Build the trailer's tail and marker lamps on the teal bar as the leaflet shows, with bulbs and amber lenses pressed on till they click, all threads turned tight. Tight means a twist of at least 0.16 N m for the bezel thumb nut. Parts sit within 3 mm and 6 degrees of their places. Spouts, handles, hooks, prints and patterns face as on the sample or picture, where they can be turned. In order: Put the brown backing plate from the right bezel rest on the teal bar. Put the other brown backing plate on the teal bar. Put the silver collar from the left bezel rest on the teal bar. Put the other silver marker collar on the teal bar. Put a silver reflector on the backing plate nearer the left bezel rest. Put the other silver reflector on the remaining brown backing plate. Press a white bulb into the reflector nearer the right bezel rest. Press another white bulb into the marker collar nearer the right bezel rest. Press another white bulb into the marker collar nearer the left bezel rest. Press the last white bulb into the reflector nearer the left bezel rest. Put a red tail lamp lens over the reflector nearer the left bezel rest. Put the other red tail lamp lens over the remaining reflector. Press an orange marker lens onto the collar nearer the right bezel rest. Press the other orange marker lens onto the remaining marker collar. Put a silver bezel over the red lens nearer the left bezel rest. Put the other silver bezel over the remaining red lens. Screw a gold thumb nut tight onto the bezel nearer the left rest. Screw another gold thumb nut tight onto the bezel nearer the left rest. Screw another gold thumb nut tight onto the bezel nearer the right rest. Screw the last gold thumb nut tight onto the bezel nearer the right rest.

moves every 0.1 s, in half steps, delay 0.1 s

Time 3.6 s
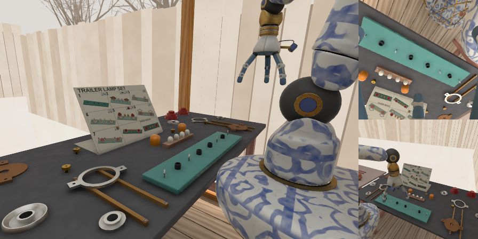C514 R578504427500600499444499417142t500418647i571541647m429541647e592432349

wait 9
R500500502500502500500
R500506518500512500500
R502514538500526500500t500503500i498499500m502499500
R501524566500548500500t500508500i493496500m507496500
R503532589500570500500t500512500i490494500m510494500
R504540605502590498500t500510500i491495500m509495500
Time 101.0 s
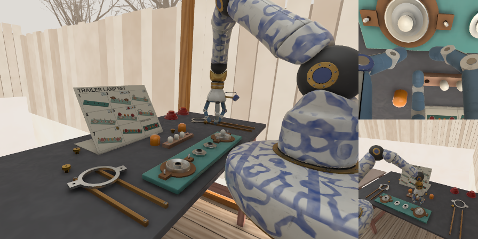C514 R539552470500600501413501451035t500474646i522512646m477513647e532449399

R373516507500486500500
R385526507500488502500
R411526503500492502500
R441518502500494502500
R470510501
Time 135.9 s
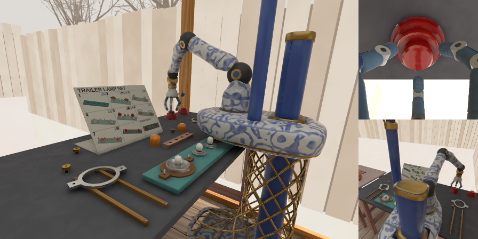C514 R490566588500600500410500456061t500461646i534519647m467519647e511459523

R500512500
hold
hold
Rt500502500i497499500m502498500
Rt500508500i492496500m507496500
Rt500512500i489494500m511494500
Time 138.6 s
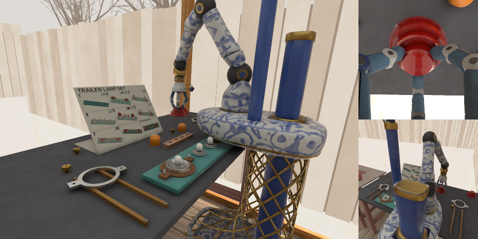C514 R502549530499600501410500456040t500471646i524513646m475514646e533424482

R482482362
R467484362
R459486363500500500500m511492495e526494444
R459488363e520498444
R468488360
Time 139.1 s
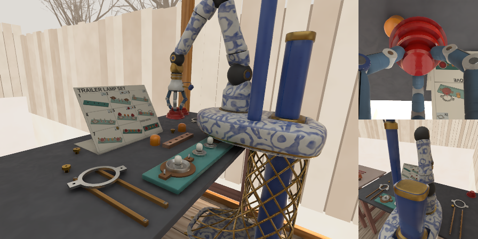C514 R495545495500600502410501456040t500471646i524513646m475514646e543420467

R482490358
R492494357
R498496355
R506498356
R512500357e520512444
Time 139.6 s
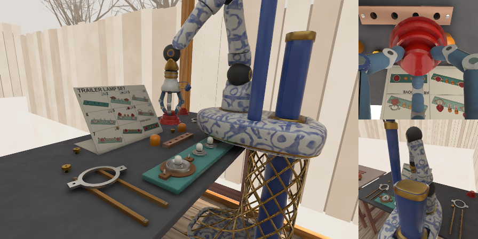C514 R492543458500600503410501456040t500471646i524513646m475513646e548421455

R518502357
R522504357
R522504357
R522506357
R522508357e497528453
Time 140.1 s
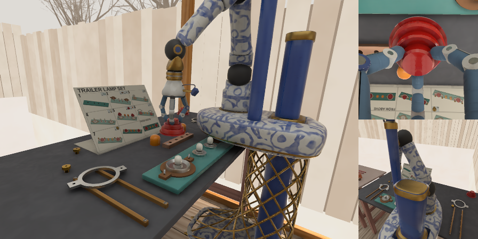C514 R497544421500600503410501456040t500471646i524513646m475513646e553427439

R524508362e484528462
R521510371498500498500e484532458
R516522401
R510538437
R505548470
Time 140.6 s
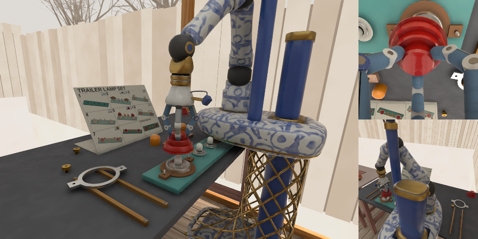C514 R501548391500600504410502456040t500471646i524513646m475513646e550435428

R501550490
R500532498
hold
Ri491494496
hold
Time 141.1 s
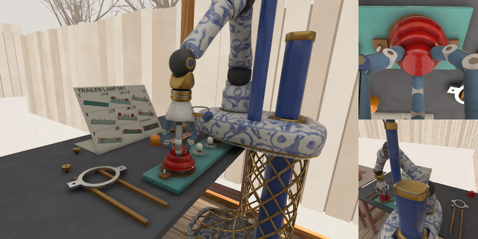C514 R502556388500600503410502456040t500471646i524513646m475513646e548439425

R500500502
R497498508
R495498514
R495498512
hold
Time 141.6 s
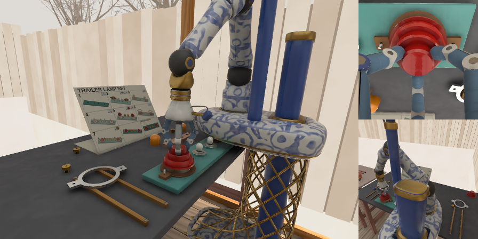C514 R501556390500600503410502456040t500471646i524513646m475513646e547438426

hold
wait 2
R500500500
R500504500
R500508500
R500510500
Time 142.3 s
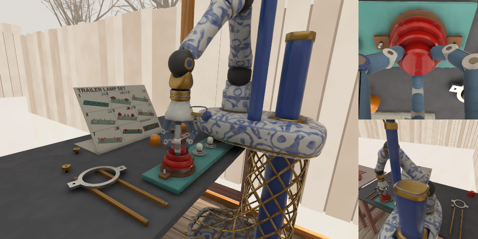C514 R501557390500600503410502456040t500471646i524513646m475513646e547438425

R500508500
R500508500
R500510500
R500510500
R500510500
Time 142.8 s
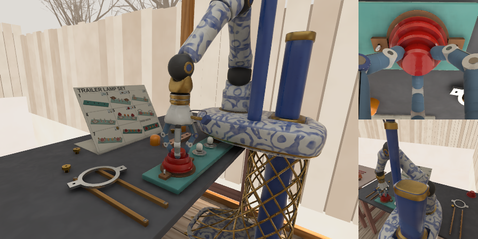C514 R501560390500600503410502456040t500471646i524513646m475513646e546440424

R502508500
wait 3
Rt500505498i495497498m505496498
Rt500501500i499500500m501500500
Rt500499500i501500500m499500500
Rt500498500i501501500m499501500
Rt500498500i502501500m498501500
Rt500497500i502501500m498501500
Rt500496500i505503500m496503500
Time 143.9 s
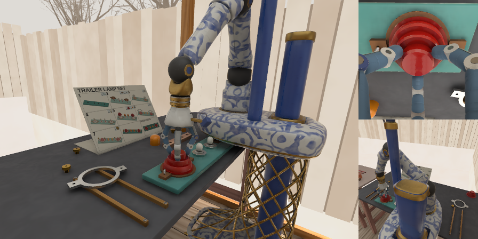C514 R501561390500600503410502456047t500468646i526515646m472515646e546440424

hold
hold
Ri502502500
Rm499501500
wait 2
R500476502t500497500i502501500m498502500
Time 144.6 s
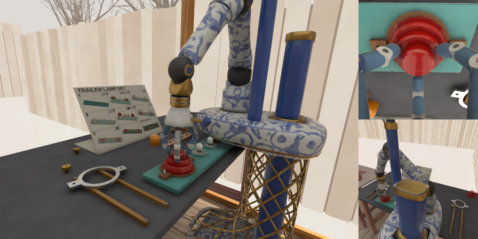C514 R501561390500600503410502456056t500464646i531518646m469518646e546440424

R499454506
R495452528
R490464557
R483476593
R480482621
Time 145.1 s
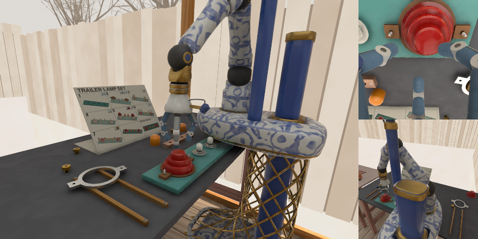C514 R499551402500600502410501456061t500462646i533519646m467520646e547432433

R478486637500500500500e492464563
R478486643e494468564
R476486644
R476488644
R480490645
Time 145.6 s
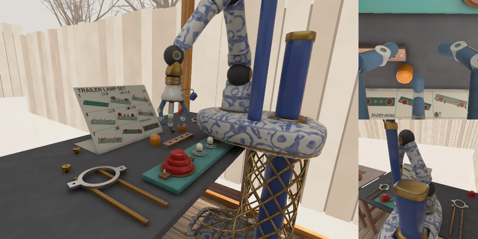C514 R494548438500600501410501456061t500462646i533519646m467520646e545424451

R482490645
R488490645
R494492646
R500494647
R506496647e488498541
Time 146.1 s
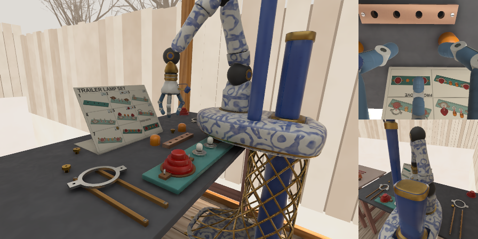C514 R492546476500600501410501456061t500462646i533519646m467520646e543420467

R510498648e484502539
R512500646e478506542
R515500648e473508546
R517502648e467512549
R518504646500500500500e463518553
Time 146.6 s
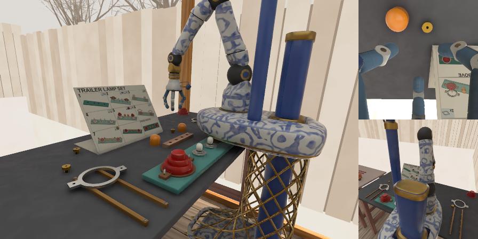C514 R496545514500600500410500456061t500462646i533519646m467520646e537422479

R520506647e460524558
R520506647e459528564
R520508645
R520510645
R520512645
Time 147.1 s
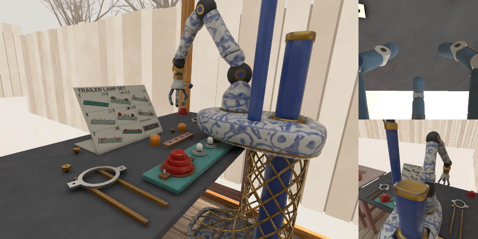C514 R501547551500600499410500456061t500462646i533519646m467520646e527430498

R520512645
R520514645
R520516645e483564591
R518518644e487572593
R518518642e499580596
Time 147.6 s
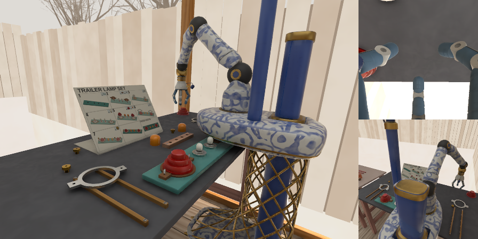C514 R506551589501600499410500456061t500462646i533519646m467520646e522445522

R518518642e512588600
R518518640e522600599
R517518632e529610593
R512514604502500502500
R507510569
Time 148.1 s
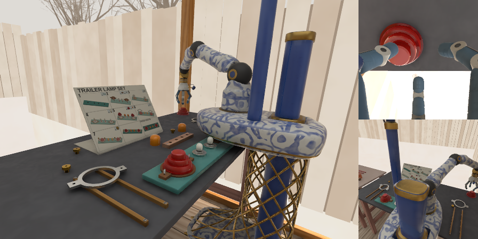C514 R511555623501600499410500456061t500462646i533519646m467520646e528472546

R503506534
R499502512
R498500502
hold
R500502500
R500516502
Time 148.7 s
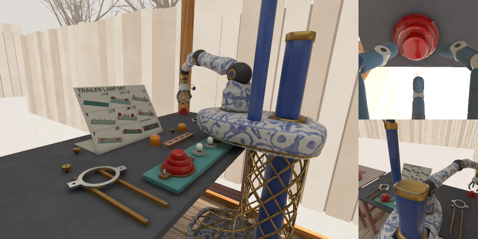C514 R512556627500600500410500456061t500462646i533519646m467520646e531477550

R501534506
R501544506
R502542504
R502534502
R500524502
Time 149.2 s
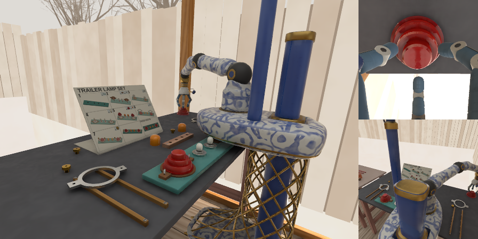C514 R512565628500600500410500456061t500462646i533519646m467520646e531483552

R500512500
R500504500
hold
Rt500502500i498499500m502498500
Rt500507500i494496500m507496500
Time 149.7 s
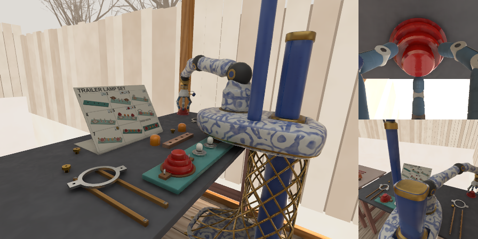C514 R512567628500600500410500456061t500462646i533519646m467520646e531484552

Rt500511500i490495500m510494500
Rt500511500i491495500m510494500
Rt500501500i498499500m503498500
Rt500504498i494496498m506496497
Rt500508497i489493496m512493495
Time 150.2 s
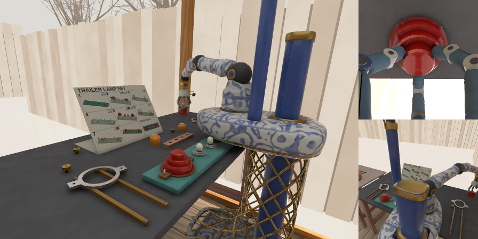C514 R512567628500600500410500456043t500470646i526515646m475515647e531484552

Rt500510497i487493495m513493495
Ri488494495m512493495
Rt500509497
hold
hold
R500474496
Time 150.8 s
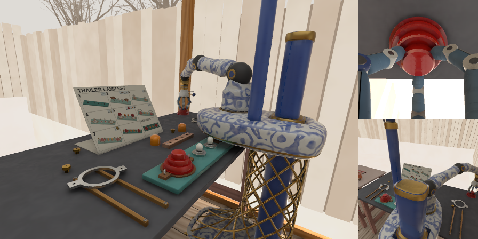C514 R512567628500600500410500456040t500471646i524514646m476514646e531484552

R501448488
R508432457
R516434421
R521444388
R527460372e485376404
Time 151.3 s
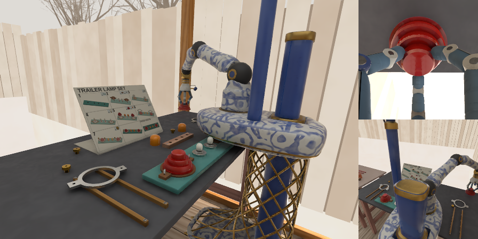C514 R515553614499600501410500456040t500471646i524514646m476514646e528459539

R525478390
R518492421
R510500461
R503500486
hold
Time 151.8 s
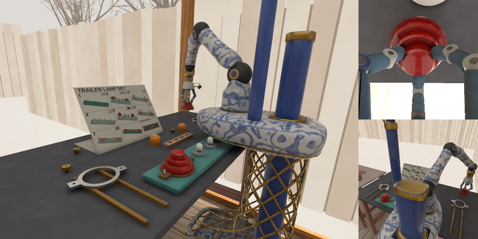C514 R519550596500600500410500456040t500471646i524514646m476514646e528445527

hold
hold
B498502500
B494506500
B488510500
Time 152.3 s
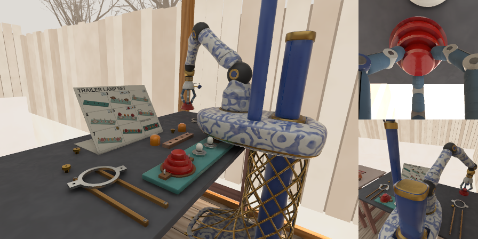C514 R519550595500600500410500456040t500471646i524514646m476514646e528445526

B483514500
B479518500
B476521500
B472524500
B468527500
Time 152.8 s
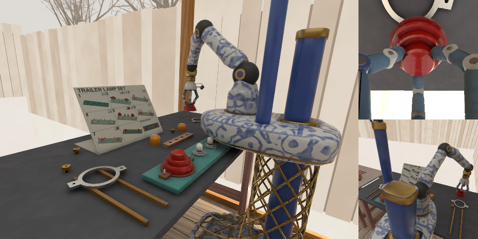C514 R523550580500600500410500456040t500471646i524514646m476514646e532445511

B465530500
B463532500
Rm511492496 B461534500
B459535500
B459536500
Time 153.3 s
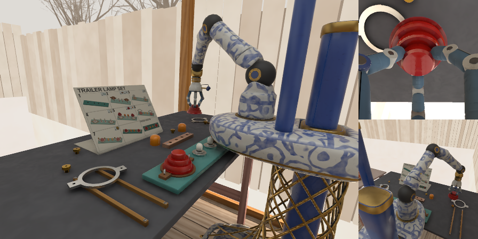C514 R530550555500600500410500456040t500471646i524514646m475514646e539445486

B459536500
B459535500
Ri490493496m512493495 B459534500
B461534500
B463532500
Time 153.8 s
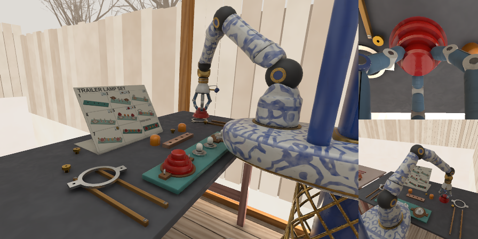C514 R538550528500600500410500456040t500471646i524514646m475514646e547445459

B466529500
B469526500
B473524500
B476521501
B480517501
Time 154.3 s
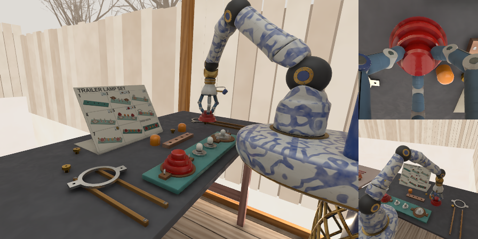C514 R543550508500600500410500456040t500471646i524514646m475514646e552445439

B485513500
B490509499
B495505500
hold
hold
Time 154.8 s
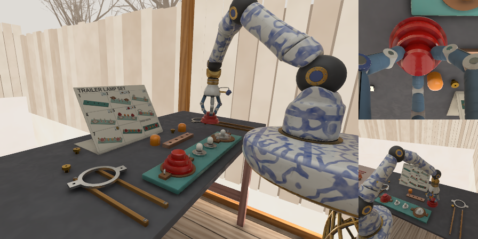C514 R545550501500600500410500456040t500471646i524514646m476514646e554445433

hold
hold
R506492480
R512482459
R519474430
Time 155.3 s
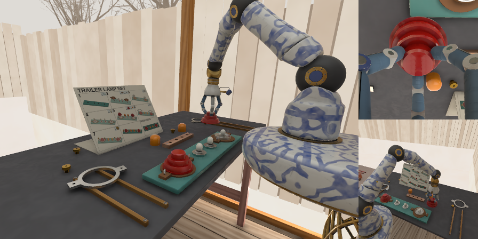C514 R546549498500600500410500456040t500471646i524514646m476514646e555442430

R525472406
R531484391500500498500
R531500391
R522522418
R513540451
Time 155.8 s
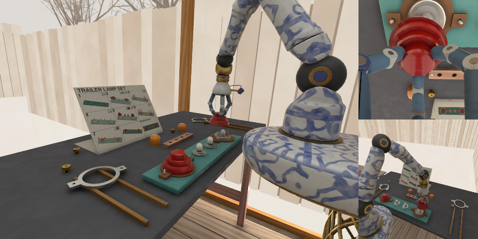C514 R553547473500600501410500456040t500471646i524514646m476514646e562428414

R506550479
R503546492e478520520
R500528498
R500510500
hold
